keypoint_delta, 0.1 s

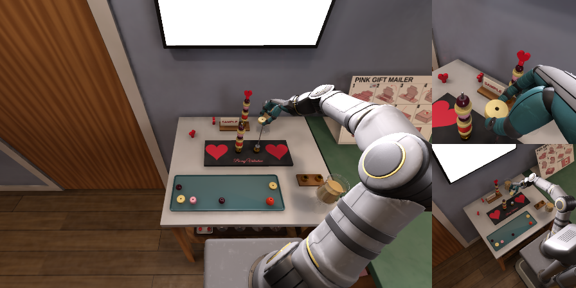R 171 479 527, -54 84 -9, -16 1 99, 15, tips 13 19 105, 13 57 106, 6 37 56. Base. Head -1 50. Camera 695, 0 76 65, 100 0 0

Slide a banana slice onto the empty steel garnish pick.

R509509508497501519502500490t500507499i500492498m500500501 B500500500
